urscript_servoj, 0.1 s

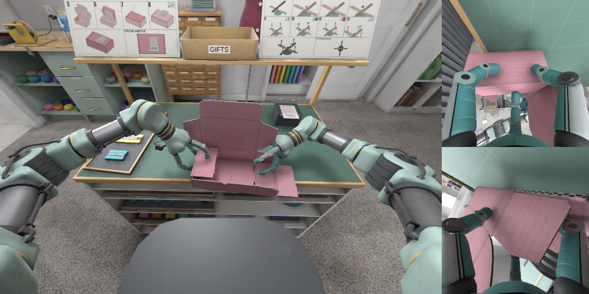R joints 67 38 -80 62 -68 100 -42, 501 -136 51, -34 84 -41, -93 -38 0, 87, tips 0 -52 146, 40 31 147, -45 26 146. L joints 68 40 -70 100 -112 85 52, 503 90 65, 1 -54 -84, 92 33 -20, 61, tips 0 38 147, 34 -18 146, -34 -19 146. Torso joints 253. Base. Head 0 46. Camera 101 1 545, 69 0 -72, 0 -100 0
servoj([1.1645, 0.6644, -1.4008, 1.0800, -1.1892, 1.7487, -0.7360]) # right
rq_move(99) # right
set_thumb([0.000, -0.052, 0.146]) # right
set_index([0.040, 0.031, 0.147]) # right
set_middle([-0.045, 0.026, 0.146]) # right
servoj([1.1909, 0.6915, -1.2136, 1.7418, -1.9572, 1.4815, 0.9147]) # left
rq_move(145) # left
set_thumb([0.000, 0.038, 0.147]) # left
set_index([0.034, -0.018, 0.146]) # left
set_middle([-0.034, -0.019, 0.146]) # left
set_torso([0.253])
set_base([0.000, 0.000, 0.0000])
set_head([0.0008, 0.8030])

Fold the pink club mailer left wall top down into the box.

servoj([1.1310, 0.6499, -1.3979, 1.0409, -1.1901, 1.7474, -0.8228]) # right
rq_move(50) # right
set_thumb([0.000, -0.049, 0.147]) # right
set_index([0.093, 0.026, 0.132]) # right
servoj([1.2276, 0.6675, -1.2584, 1.7487, -2.0124, 1.5201, 0.9507]) # left
rq_move(147) # left
set_thumb([0.000, 0.038, 0.146]) # left
set_index([0.034, -0.021, 0.147]) # left
set_middle([-0.032, -0.019, 0.146]) # left
set_base([0.000, 0.000, 0.0001])
set_head([0.0018, 0.8029])
